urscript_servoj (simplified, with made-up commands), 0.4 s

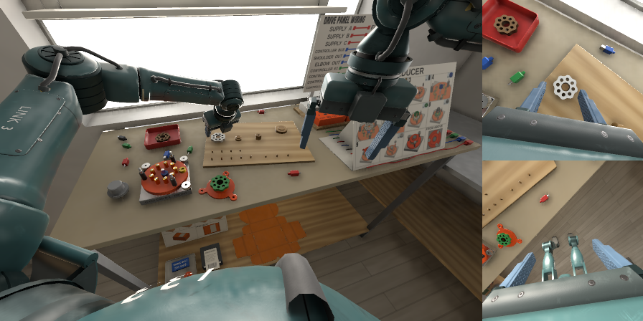R joints 115 30 -92 101 -66 96 -107, 408 -86 219, 0 0 -100, 0 -100 0, 110. L joints 104 29 -116 83 70 -78 -76, 611 248 68, 39 41 -82, 72 -69 0, 62. Torso joints 392. Base. Camera 109 21 426, 71 19 -68, 26 -97 0
right: servoj([2.0148, 0.5166, -1.6000, 1.7713, -1.1532, 1.6780, -1.8693])
right: rq_move(0)
left: servoj([1.8087, 0.5140, -2.0302, 1.4448, 1.2160, -1.3623, -1.3336])
left: rq_move(111)
set_torso([0.392])
set_base([0.000, 0.000, 0.0000])

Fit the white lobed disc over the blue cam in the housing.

right: servoj([2.0151, 0.5164, -1.5997, 1.7693, -1.1525, 1.6791, -1.8709])
left: servoj([1.7755, 0.4224, -2.0492, 1.2960, 1.2718, -1.4063, -1.2438])
set_base([0.000, 0.000, 0.0001])
